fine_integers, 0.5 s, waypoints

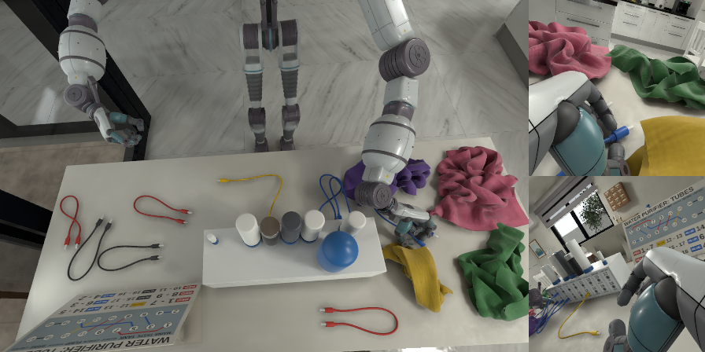R 472 -483 182, 9 90 -43, 99 -1 17, 11, tips 24 36 133, 26 81 135, 9 54 93. L 878 425 5, 66 21 -72, 28 -96 -2, 10, tips 24 -36 133, 26 -79 135, 8 -55 94. Base. Camera 1049 -53 970, -43 -2 -90, 6 100 -5
47201,-48325,18201,-14929,-16434,-11244,1111,2389,3596,13339,2576,8106,13550,892,5387,9256,87815,42474,492,-27778,-3878,-11186,1040,2394,-3584,13321,2619,-7850,13467,824,-5479,9359,0,0,0

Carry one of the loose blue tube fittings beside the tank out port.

47456,-48181,18292,-14940,-16443,-11230,1108,2348,3611,13341,2555,8150,13521,893,5431,9215,87925,42867,551,-26851,-3117,-10767,1395,2382,-3531,13326,2382,-8665,13735,882,-5334,9144,-4,3,3
